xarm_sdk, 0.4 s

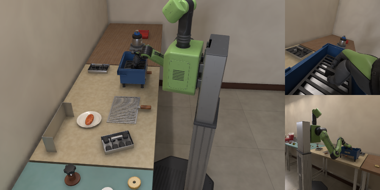R 436 -361 119, 38 -1 -92, 32 -94 14, 24, tips 15 27 124, 21 66 125, 4 67 125, -13 67 122. Base. Camera -112 1096 945, 26 -78 -57, -95 -31 -1
arm.set_servo_cartesian([435.6, -360.9, 119.0, 171.4, -20.9, 22.2])
arm.set_gripper_position(213)
arm.move_thumb(15.2, 27.4, 124.3)
arm.move_index(20.7, 66.3, 125.3)
arm.move_middle(4.2, 66.6, 125.4)
arm.move_ring(-12.9, 67.1, 121.8)
base.move(0.0, 0.0, 0.0)

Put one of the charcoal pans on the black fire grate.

arm.set_servo_cartesian([435.9, -361.3, 132.9, 171.4, -20.9, 22.2])
arm.set_gripper_position(216)
arm.move_thumb(15.6, 27.5, 123.8)
arm.move_index(20.8, 66.3, 125.3)
arm.move_middle(4.3, 66.7, 125.4)
arm.move_ring(-12.9, 67.8, 122.1)
